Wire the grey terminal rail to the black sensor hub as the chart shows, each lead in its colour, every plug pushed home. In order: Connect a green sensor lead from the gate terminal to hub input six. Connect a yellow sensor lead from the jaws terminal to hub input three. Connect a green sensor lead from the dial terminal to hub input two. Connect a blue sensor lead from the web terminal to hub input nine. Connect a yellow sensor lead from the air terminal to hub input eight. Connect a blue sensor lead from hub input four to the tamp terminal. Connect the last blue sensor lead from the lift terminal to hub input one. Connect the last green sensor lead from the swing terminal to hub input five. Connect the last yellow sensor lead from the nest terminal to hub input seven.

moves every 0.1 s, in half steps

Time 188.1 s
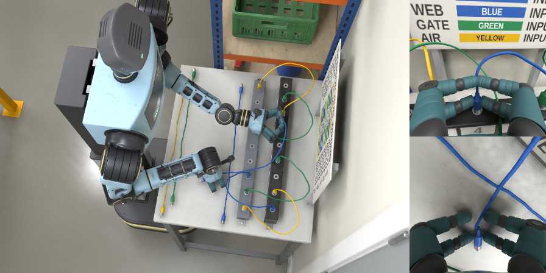C570 R484960375500600500544500410014t519485608i519515608m481515608r481485608e413895350 L551926410597505478478501403000t519504607i519495606m481488608r481510607e438896461

Rt500504501i500496501m500496501r500504501
Rt500504501i500496501m500496501r500504501
Rt500504501i500496501m500501501r500499501
Rt500505500i500495500
Rt500505500i500495500
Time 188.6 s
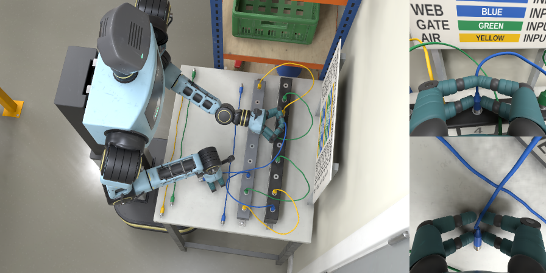C570 R484960375500600500544500410001t519492609i519509608m481513608r481487608e413895350 L551926410597505478478501403000t519504607i519495606m481488608r481510607e438896461

Rt500505501i500495501
Rt500502501i500498501m500501501r500499501
Rt500504496i500493494m500491495r500509495
Rt500509491i500485486m500483487r500517487
Rt500512486i500480478m500478479r500521479
Rt500511488i500482480m500480481r500520481
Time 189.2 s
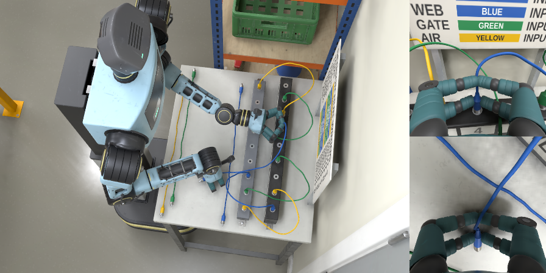C570 R484960375500600500544500410000t519496606i519505607m481511607r481489607e413895350 L551926410597505478478501403000t519504607i519495606m481488608r481510607e438896461

R498498501t500512489i500482481r500520481
R498492501i500482482m500480482r500520482
R500482503
R500474503
R499472506
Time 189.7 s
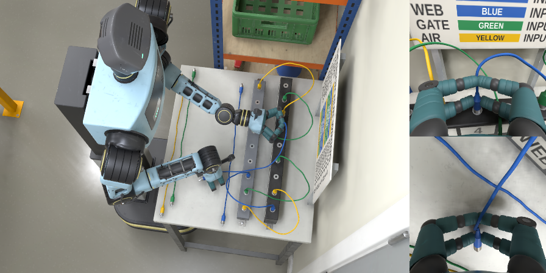C570 R484957376500600500544500410000t519496606i519505606m481511607r481489607e413895350 L551926410597505478478501403000t519504607i519495606m481488608r481510607e438896461

R499474506
R501480504
hold
R498496501
hold
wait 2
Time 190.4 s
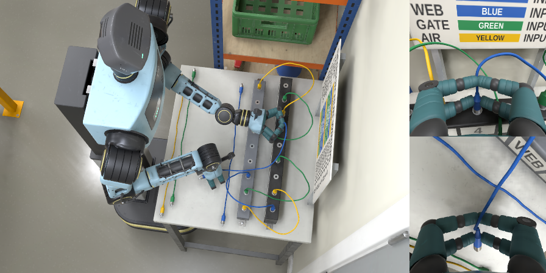C570 R484954376500600500544500410000t519496606i519505606m481511607r481489607e412895351 L551926410597505478478501403000t519504607i519495606m481488608r481510607e438896461

R500490500502498496500
R504480499507498492500
R506468498515496487500
R509460499521496482500e473490473
R510450497525494477500
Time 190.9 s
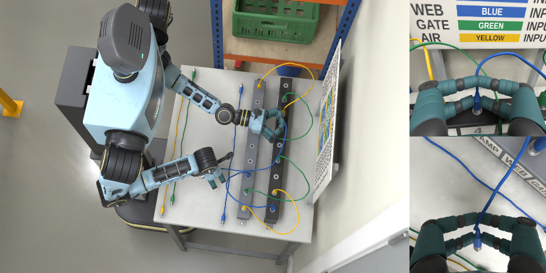C570 R486948376509599510546505411000t519496606i519505606m481511607r481489607e409894348 L551926410597505478478501403000t519504607i519495606m481488608r481510607e438896461

R513444498529494472500
R516444498530494470500
R516446498531496468500
R519450499530496466500
R520452500529498464500
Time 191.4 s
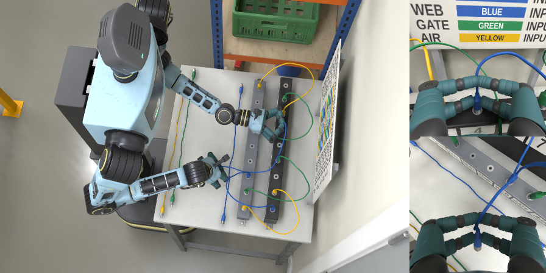C570 R490935376531589533552513416000t519496606i519505606m481511607r481489607e400890342 L551926410597505478478501403000t519504607i519495606m481488608r481510607e438896461

R520458500529498464500
R520464500527500463500
R523468501526500461500
R524472502523500461500
R525476504523504461500
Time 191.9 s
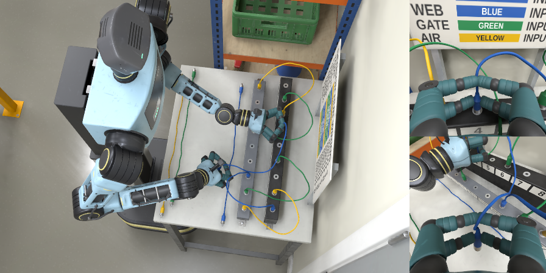C570 R496927377554568549557514419000t519496606i519505606m481511607r481489607e392885337 L551926410597505478478501403000t519504607i519495606m481488608r481510607e438896461

R525480504522506462500
R526484506521512460500
R529486506519516461500
R530488510515520462500
R531492512511524465500
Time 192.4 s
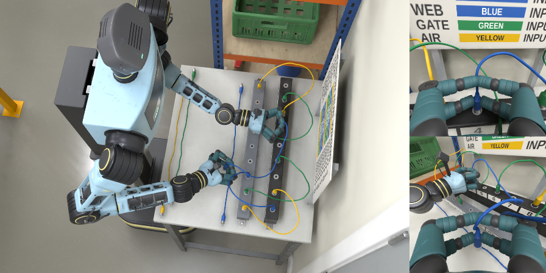C570 R504923378576541550551509415000t519496606i519505606m481511607r481489607e389883334 L551926410597505478478501403000t519504607i519495606m481488608r481510607e438896461

R531496515508530467500
R531498515506534471500
R530500518503536473500
R531504519500538476500
R531510519496538478500
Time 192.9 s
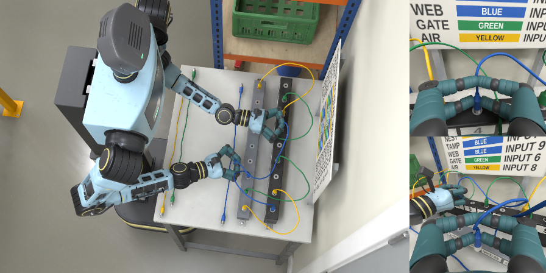C570 R512922381594521527527503404000t519496606i519505606m481511607r481489607e392885340 L551926410597505478478501403000t519504607i519495606m481488608r481510607e438896461

R533512521496540481500
R534518522496540481500
R535524524495540484500
R535532521495536486500
R534536520496532491500
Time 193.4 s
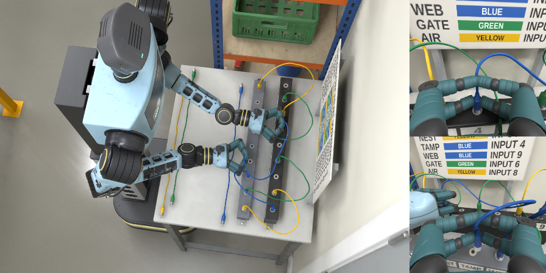C570 R520928384600508497497497400000t519496606i519505606m481511607r481489607e401891355 L551926410597505478478501403000t519504607i519495606m481488608r481510607e438896461

R526536516497524492500
R519530513499516496500
R510518507
R504508502501504502500
hold
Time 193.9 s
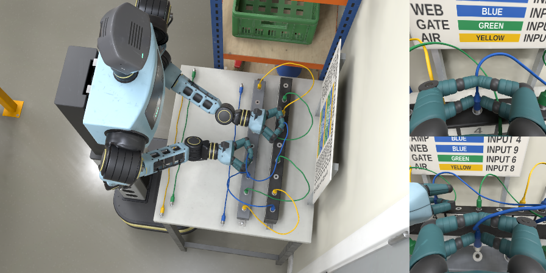C570 R524933386599505487487497401000t519496606i519505606m481511607r481489607e410893362 L551926410597505478478500403000t519504607i519495606m481488608r481510607e438896461

hold
hold
hold
hold
R500504500
R500510500
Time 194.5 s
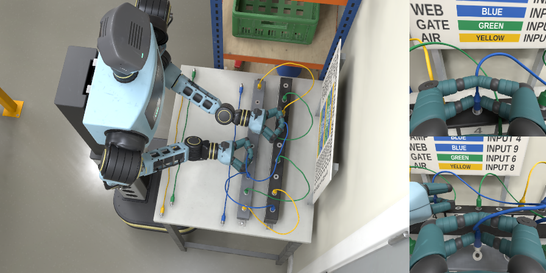C570 R524933386599505487487497401000t519496606i519505606m481511607r481489607e410893362 L551926410597505478478500403000t519504607i519495606m481488608r481510607e438896461

R498512501
R498510501
R497508500
R499508498
R500508500
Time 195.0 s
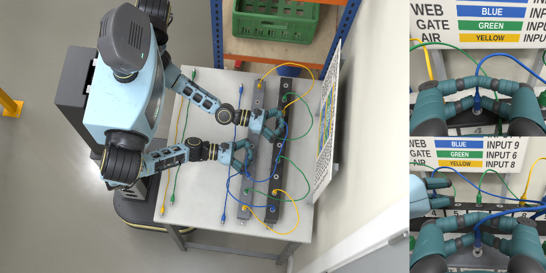C570 R524935386599505487487497401000t519496606i519505606m481511607r481489607e412894362 L551926410597505478478501403000t519504607i519495606m481488608r481510607e438896461

R500510500
R498510501
R497510500
hold
hold
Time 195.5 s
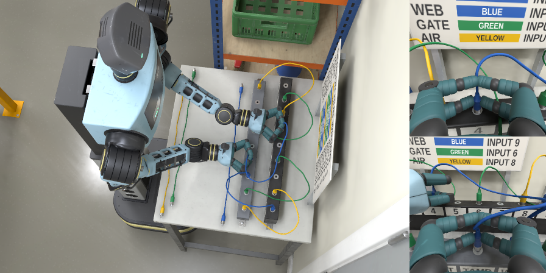C570 R524937386599505487487497401000t519496606i519505606m481511607r481489607e413894361 L551926410597505478478500403000t519504607i519495606m481488608r481510607e438896461

hold
hold
R500508500
R498512501
R497516500
R497516500
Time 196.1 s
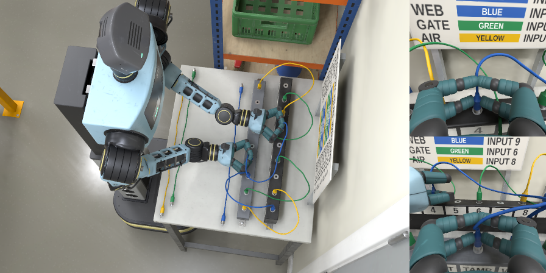C570 R524938386599505487487497401000t519496606i519505606m481511607r481489607e414894362 L551926410597505478478500403000t519504607i519495606m481488608r481510607e438896461

R499518498
R500514500
Lm500520480
Rt500509492i500485486m500483485r500518485
Rt500506495i500489490m500486490r500514490
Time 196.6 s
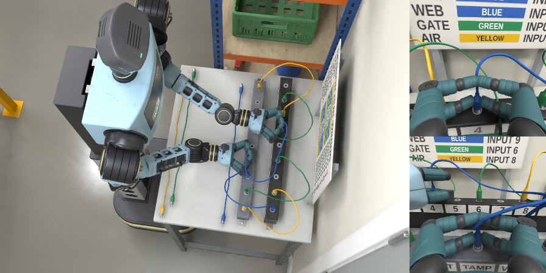C570 R524939386599505487487497401000t519496606i519505606m481511607r481489607e414894361 L551926410597505478478501403000t519504607i519495606m481488608r481510607e438896461

Rt500503497i500493494m500490493r500510493
Rt500500499i500498498m500494497r500506497
R500512500499500498500t500497502i500503501m500499500r500501500
Rt500497501i500504501r500501500
Rt500497501
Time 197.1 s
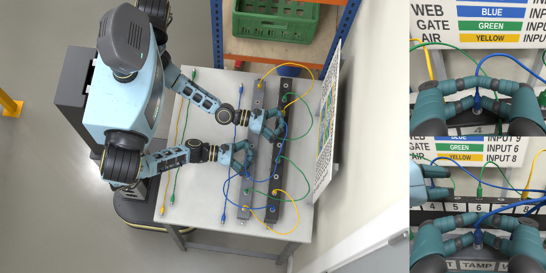C570 R524940386599505487487496401000t519492608i519508607m481513608r481488608e415894361 L551926410597505478478501403000t519504607i519495606m481488608r481510607e438896461

Rt500502498i500497497m500493496r500507496
R500498500t500509493i500487489m500484488r500515488
R500494500t500514487i500481480m500478479r500521479 L500498500
R500492500t500509491i500486485m500481482r500519482 Lt500490490i500516484m500519482r500482484
Rt500497498i500499496m500491492r500509492 Lt500499497i500506494m500510492r500491493
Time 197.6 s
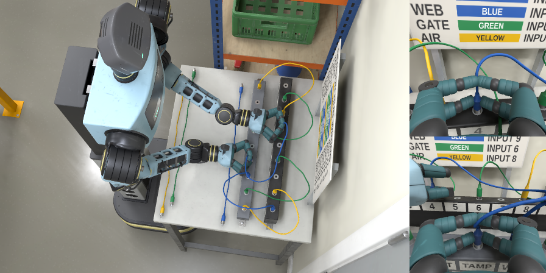C570 R524940386599505487487496401000t519495604i519504604m481511608r481489608e415894361 L552926410597505478478501403000t519504607i519495606m481488608r481510607e438896461

Rt500486504i500514504m500505500r500495500 L497498500t500510501i500493501m500498499r500503500
Rt500483505i500519506m500510502r500490502 Lt500513502i500488502m500494501r500507502
Ri500519506m500511502r500488502 Lt500513502i500486503m500493501r500508502
Ri500510503m500509501 Lt500507502r500507503
Rm500504500r500496500 Lt500502501i500496501m500497501r500503501
